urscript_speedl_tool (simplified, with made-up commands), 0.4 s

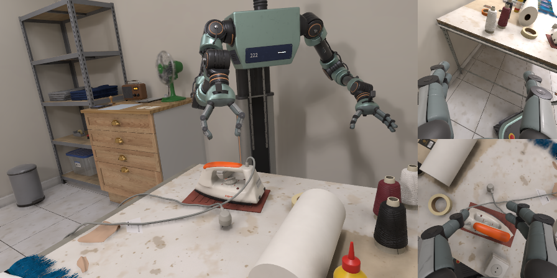R 22 200 796, -2 88 -47, -100 -2 2, 65, tips 0 -42 145, 12 41 147, -12 41 146. L 625 308 1082, -22 53 -82, -97 -8 21, 126, tips 0 75 145, 12 -74 147, -12 -74 147. Camera 1162, -3 26 97, 99 10 0

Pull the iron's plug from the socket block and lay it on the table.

right: speedl(in_tool([-0.052, -0.012, -0.108, 0.00, 0.00, 0.00]), a=5)
right: rq_move(121)
right: set_thumb([0.000, 0.000, 0.000])
right: set_index([0.000, 0.000, 0.000])
right: set_middle([0.000, 0.000, 0.000])
left: speedl(in_tool([0.000, 0.000, 0.000, 0.00, 0.00, 0.00]), a=5)
left: rq_move(0)
left: set_thumb([0.000, 0.000, 0.000])
left: set_index([0.000, 0.000, 0.000])
left: set_middle([0.000, 0.000, 0.000])
